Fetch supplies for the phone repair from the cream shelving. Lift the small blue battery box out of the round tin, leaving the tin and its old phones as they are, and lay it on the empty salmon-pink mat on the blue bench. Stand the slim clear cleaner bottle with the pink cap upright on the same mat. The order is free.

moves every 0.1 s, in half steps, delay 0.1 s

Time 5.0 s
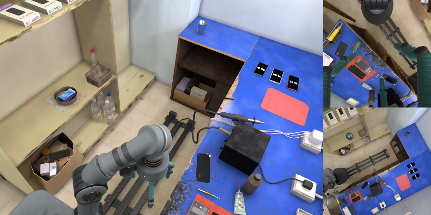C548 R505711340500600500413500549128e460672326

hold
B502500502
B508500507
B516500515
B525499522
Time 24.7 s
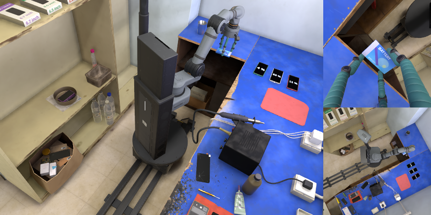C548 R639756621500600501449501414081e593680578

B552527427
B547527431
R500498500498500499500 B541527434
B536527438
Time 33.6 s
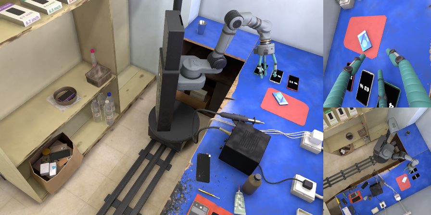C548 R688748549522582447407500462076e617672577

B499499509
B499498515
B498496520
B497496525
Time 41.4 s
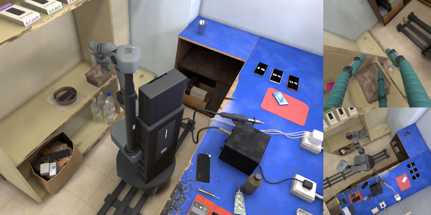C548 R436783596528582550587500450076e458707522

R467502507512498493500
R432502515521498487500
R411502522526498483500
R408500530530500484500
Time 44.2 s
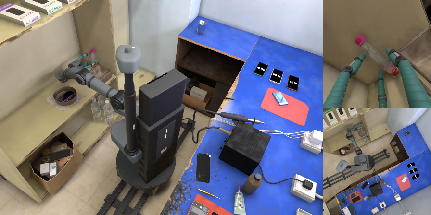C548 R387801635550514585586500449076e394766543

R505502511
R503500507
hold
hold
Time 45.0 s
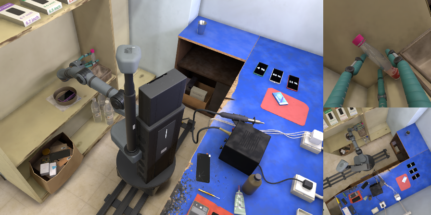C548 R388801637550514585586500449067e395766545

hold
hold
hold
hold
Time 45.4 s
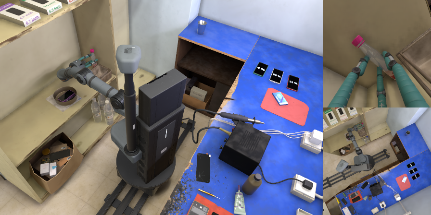C548 R388801637550514585586500449049e395766545

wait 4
R499500497
hold
hold
hold
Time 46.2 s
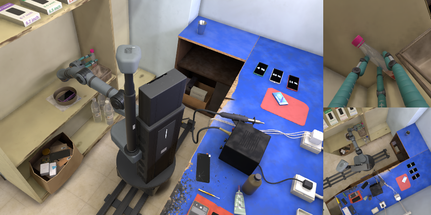C548 R388801637550514585586500449049e395766545

R494480498
R489456495500498500500
R483436486500496500500
R481428478
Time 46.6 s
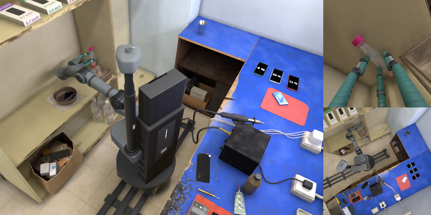C548 R386795636549514586587500450049e395763544

R493420467
R514416457502504501500
R539424449502510501500
R560438446500514500500
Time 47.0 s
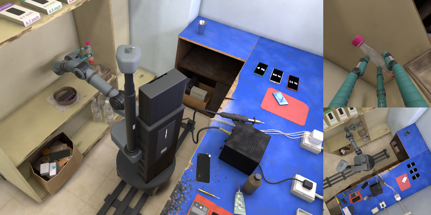C548 R386777628549514586587501450049e397749538

R580452448500518500500
R591460450500522500500
R594470452500524500500
R596476453500524500500
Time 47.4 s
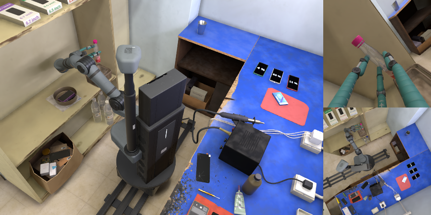C548 R404767616559514580580501440049e405733532

R599480456500524500500
R600484458498524499500
R602486460498524499500
R602486460500524500500
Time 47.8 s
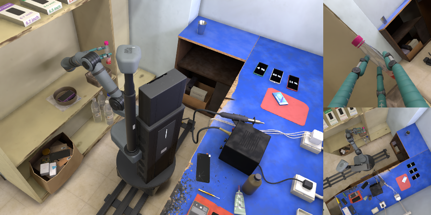C548 R425762607571514569570500429049e415723529

R602486460500524500500
R602488460500524500500
R603490461500524500500
R602490462500524500500
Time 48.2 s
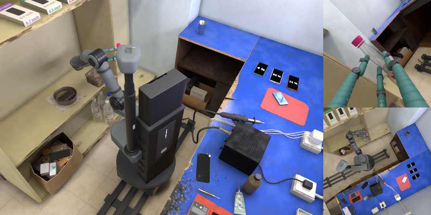C548 R448759598581514557558500418049e426716527

R601490464500524500500
R602492462500524500500
R602492462500524500500
R603492465500522500500
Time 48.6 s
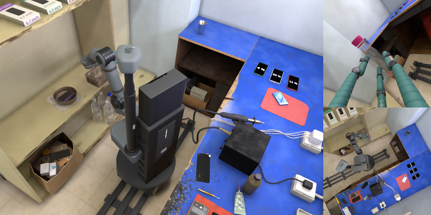C548 R470757590589514543544501410049e437711526

R603492465500522500500e555486503
R603492465501524498500e555488503
R602492467498524499500
R600490468498522499500
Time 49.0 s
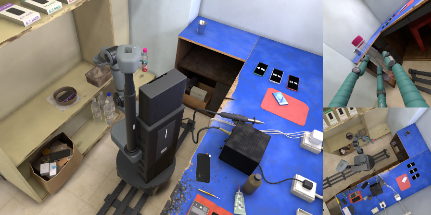C548 R493755582595514528528501404049e449708525

R602488470500522500500
R598488472500522500500
R589488478500518500500
R574488482501516498500
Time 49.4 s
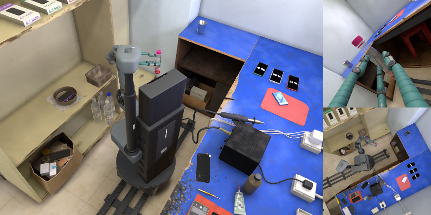C548 R515753576598514512513500401049e460706524

R543492490
R513498499
R500500500500500500500
R499500502
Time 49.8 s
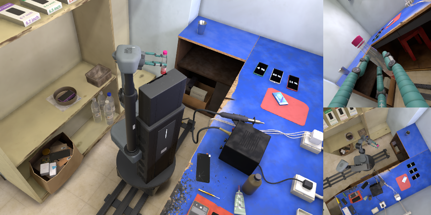C548 R523751574599514507507500400049e465706524

hold
R506498499
R536496490500504500500
R568492481500510500500
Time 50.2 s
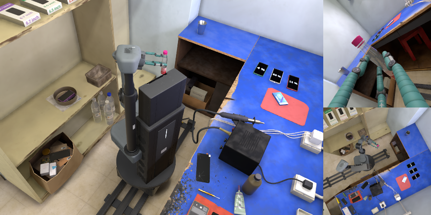C548 R524751574599514507507500400049e465706524

R590488473500512500500
R595488470500512500500
R599488467500512500500
R599486467500512500500
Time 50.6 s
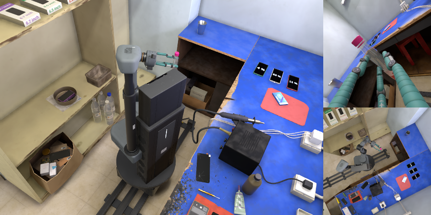C548 R544749568599514497497500400049e472706521

R599488467500512500500
R597488466500510500500
R598488465501510498500
R598486465501508498500
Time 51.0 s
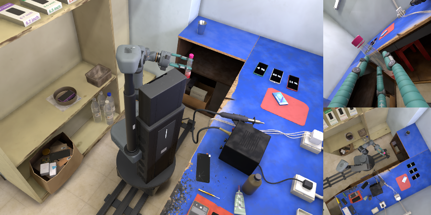C548 R566746561598514488488500401049e480706520

R598488465500508500500
R596488461500508500500
R596488461500506500500
R596486461500504500500
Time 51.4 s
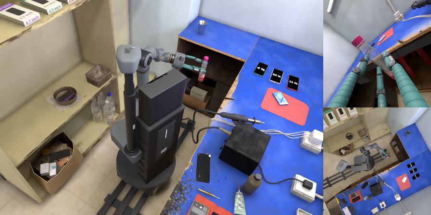C548 R588744553597514481481500402049e488706521

R595486458500504500500
R594488457
R594488457501502498500
R594486457
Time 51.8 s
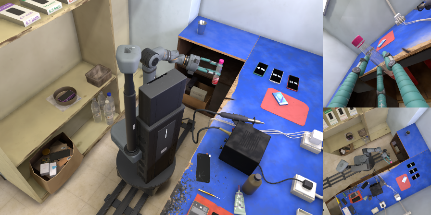C548 R609741543597515478478500402049e498706522

R594486457500502500500e561498495
R593486454498502499500
R593486454498502499500
R592486456501502498500
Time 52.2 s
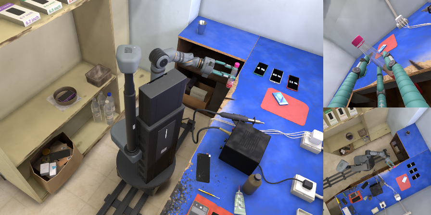C548 R630738533596514476475500403049e511706522

R593486454501502498500
R593486454498502499500
R593486454498502499500
R593488454501502498500
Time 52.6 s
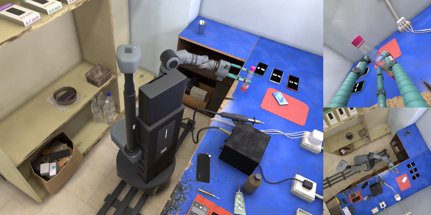C548 R651735523595514473473499404049e526707522

R593490454501502498500
R592490456499502497500
R587494460499502497500
R579498464
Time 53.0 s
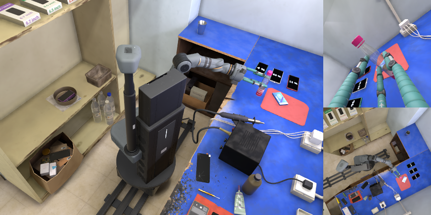C548 R671733512594514470470500405049e543710520

R566506470500500500500
R554514473500502500500
R539526485
R523534494
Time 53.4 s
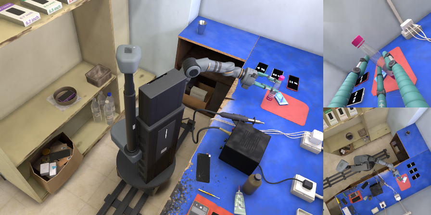C548 R685736505594515468468500405049e557715518

R511534498
R503530499
R500518500
hold
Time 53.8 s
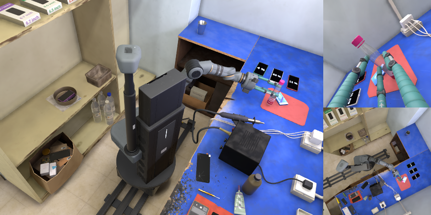C548 R687743505594514469468500405049e561718518

hold
hold
R500502500
R500506500
R500510500
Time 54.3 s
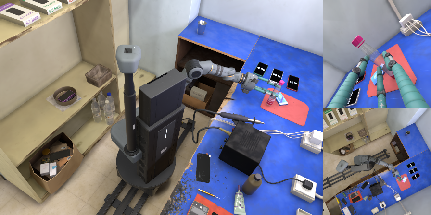C548 R687743505594514469468500405049e561718518

R500510500
R500510500
R500512500
R500512500
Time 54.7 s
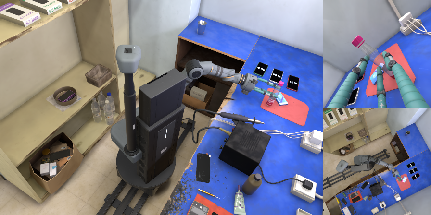C548 R687745505594514469468500405049e561718518

R500500500
hold
hold
hold
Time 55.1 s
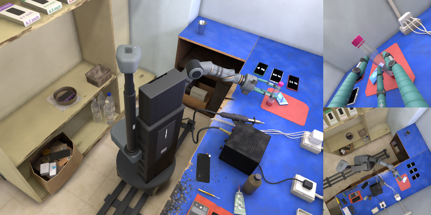C548 R687746505594514469468500405049e561718518

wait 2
R500500500500500500527
R496500502500500500540
R474496509500500500540
R450488517500500500540
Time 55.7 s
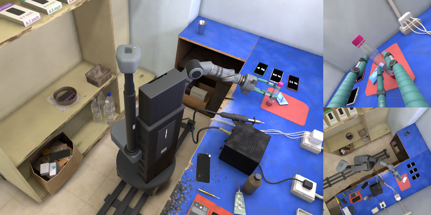C548 R686746505594514469468500405055e561718518

R427478526500500500540
R417472527500502500540
R416462528500500500540
R423456525501500503539
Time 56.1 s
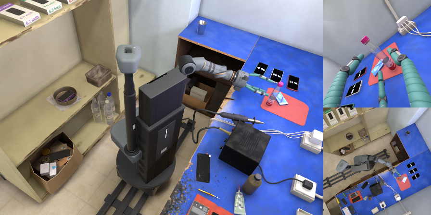C548 R672741510594514469469500405089e548712520

R435456519501502503500
R450460517
R472478510500502500500
hold
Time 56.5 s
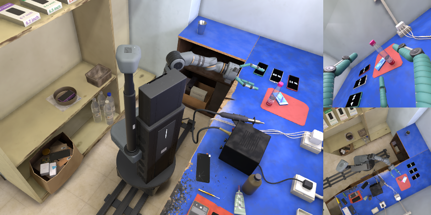C548 R657732515594514469469500405125e533708521

hold
hold
hold
hold
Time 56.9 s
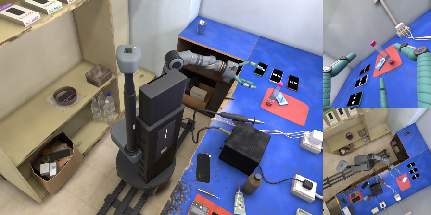C548 R656731515594514469468500405128e532708521

hold
hold
hold
hold
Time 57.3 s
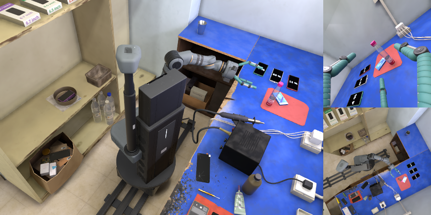C548 R656731515594514469468500405128e532708521

hold
hold
hold
hold
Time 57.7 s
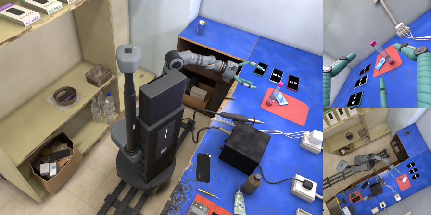C548 R656731515594514469468500405128e532708521

done
